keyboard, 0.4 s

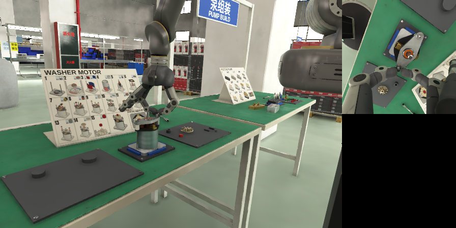R -41 205 817, 0 100 0, -97 -1 25, 7, tips 0 -16 158, 30 124 157, 0 14 160, -30 125 157. Base. Camera 328, 1 24 97, 100 -5 0

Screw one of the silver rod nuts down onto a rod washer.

> a1 f1 s1 q25 x7 thumb 0 0 -2 index 0 -2 1 middle 0 -3 -2 ring 0 -1 1
